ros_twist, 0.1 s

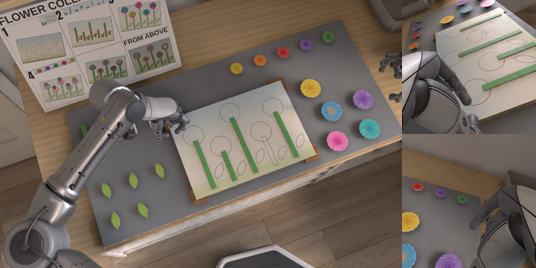R 568 -368 160, 2 28 -96, 100 -9 0, 40, tips 13 12 129, 16 89 130, 7 47 80, -11 44 72. L 598 190 65, -28 -3 -96, -18 98 2, 5, tips 17 -35 123, 18 -67 124, 6 -47 80, -11 -44 71. Base. Camera 250 194 1089, 31 -7 -95, -24 -97 0

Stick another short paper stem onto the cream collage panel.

right_twist: {linear: {x: 0.000, y: 0.000, z: 0.000}, angular: {x: 0.00, y: 0.00, z: 0.00}}
right_gripper: {position: 0.040}
right_thumb: {thumb_x: 0.000, thumb_y: 0.000, thumb_z: 0.000}
right_index: {index_x: 0.000, index_y: 0.000, index_z: 0.000}
right_middle: {middle_x: 0.000, middle_y: 0.000, middle_z: 0.000}
right_ring: {ring_x: 0.000, ring_y: 0.000, ring_z: 0.000}
left_twist: {linear: {x: 0.057, y: 0.236, z: -0.003}, angular: {x: -0.03, y: -0.02, z: 0.01}}
left_gripper: {position: 0.005}
left_thumb: {thumb_x: 0.000, thumb_y: 0.000, thumb_z: 0.000}
left_index: {index_x: 0.000, index_y: 0.000, index_z: 0.000}
left_middle: {middle_x: 0.000, middle_y: 0.000, middle_z: 0.000}
left_ring: {ring_x: 0.000, ring_y: 0.000, ring_z: 0.000}
cmd_vel: {linear: {x: 0.000, y: 0.000}, angular: {z: 0.00}}
